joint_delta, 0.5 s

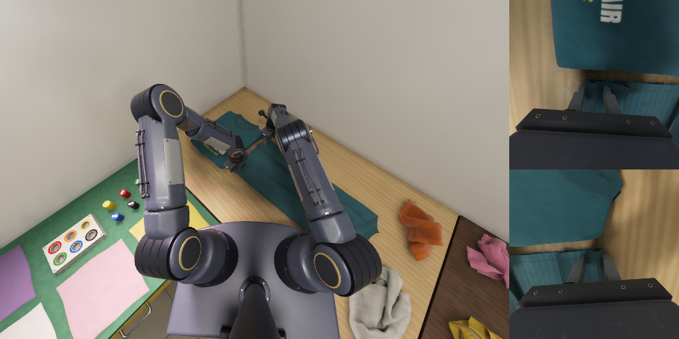R joints -20 89 -38 38 31 58 131, 667 -36 776, 6 14 -99, 77 -64 -5, 33. L joints -2 61 8 101 -71 34 -60, 480 118 776, 13 7 -99, 77 -64 5, 33. Torso joints 548. Base. Head 3 60. Camera 39 4 1544, 49 3 -87, 5 -100 0

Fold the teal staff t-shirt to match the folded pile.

R493498501515500489499491 L502506504492507507491491 B500500500 E501500
